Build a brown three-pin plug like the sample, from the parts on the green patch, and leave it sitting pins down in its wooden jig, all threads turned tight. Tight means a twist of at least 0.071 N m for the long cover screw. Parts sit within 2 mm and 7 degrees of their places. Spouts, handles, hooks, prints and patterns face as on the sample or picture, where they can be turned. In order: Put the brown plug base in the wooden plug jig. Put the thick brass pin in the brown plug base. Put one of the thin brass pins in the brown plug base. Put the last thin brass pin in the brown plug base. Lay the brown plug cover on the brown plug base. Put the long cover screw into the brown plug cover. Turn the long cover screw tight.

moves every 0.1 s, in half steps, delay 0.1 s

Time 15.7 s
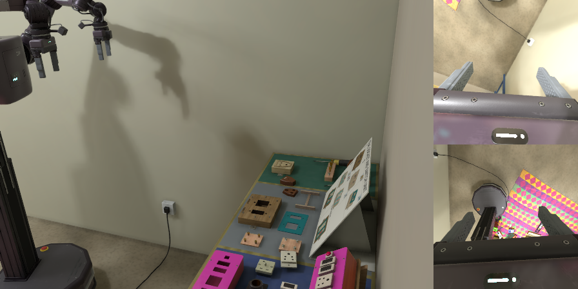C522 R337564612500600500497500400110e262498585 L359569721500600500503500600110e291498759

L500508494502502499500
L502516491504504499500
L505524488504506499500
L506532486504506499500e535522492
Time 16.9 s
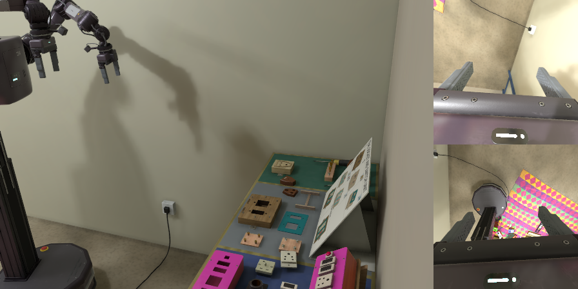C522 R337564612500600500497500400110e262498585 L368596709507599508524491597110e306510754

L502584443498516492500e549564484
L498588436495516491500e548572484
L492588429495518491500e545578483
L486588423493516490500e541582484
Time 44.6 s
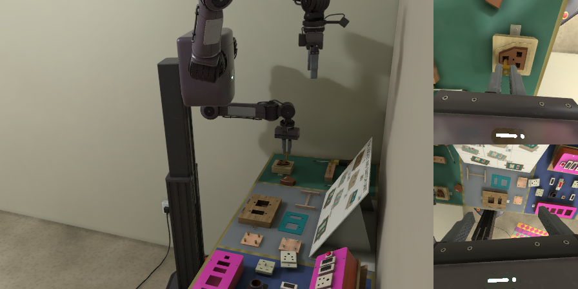C522 R570564554500600500485500401110e496497538 L573689678500600500407500538012e483632695

L500512500
L500526500
L500534502
L500536502
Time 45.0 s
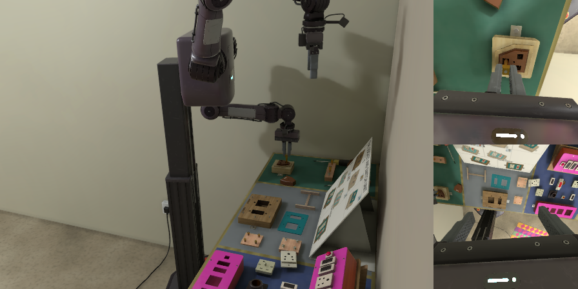C522 R570564554500600500485500401110e496497538 L573693678500600500407500538012e484632695

L498532502
L496526501
L498518500
L498510500500500500510
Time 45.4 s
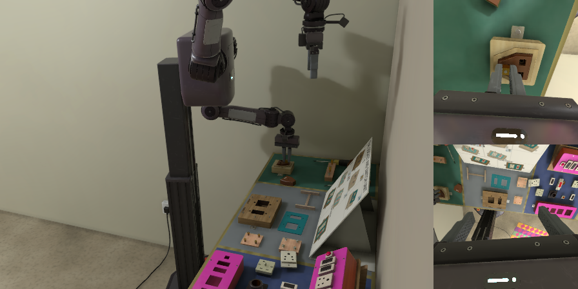C522 R570564554500600500485500401110e496497538 L573700678500600500407500537012e484632694

L498506502500500500507
L500502502
hold
hold
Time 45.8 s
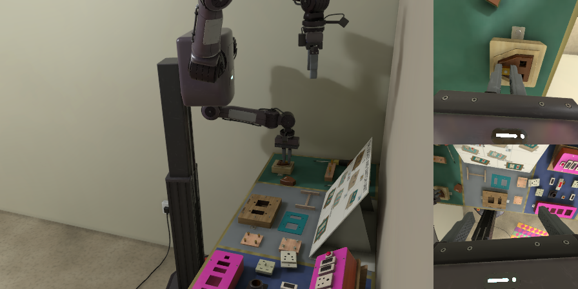C522 R570564554500600500485500401110e496497538 L573701678500600500407500537020e485632694

hold
L498496502
L498480500
L507466497
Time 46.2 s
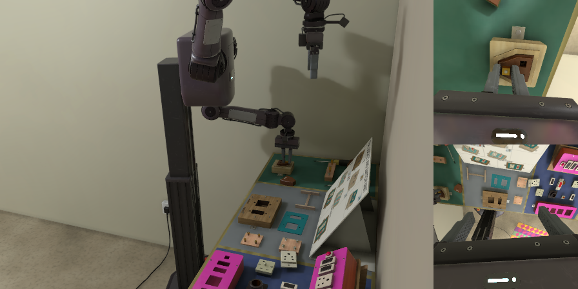C522 R570565554500600500485500401110e496497538 L573700678500600500407500537019e485632694

L537468487
L573476474500500500503
L593488463
L600496461
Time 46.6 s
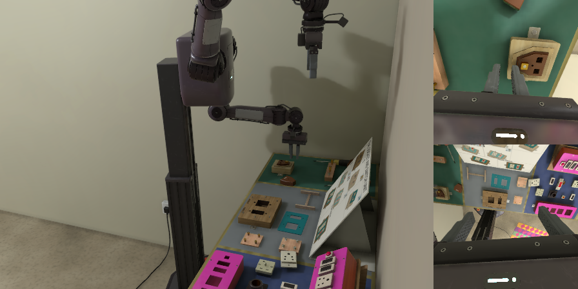C522 R570564554500600500485500401110e496497538 L584694674500600500407500538019e493634693

L600498461
L595498462
L593498463
L591498465
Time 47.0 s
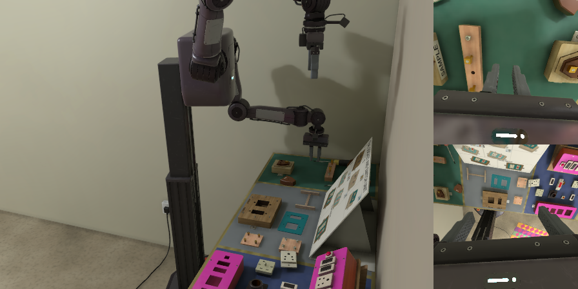C522 R570565554500600500485500401110e496497538 L607695665499600501407499537022e516633687

L571504471e582470479
L547510481e557474489
L522512494498498498500
L504508501
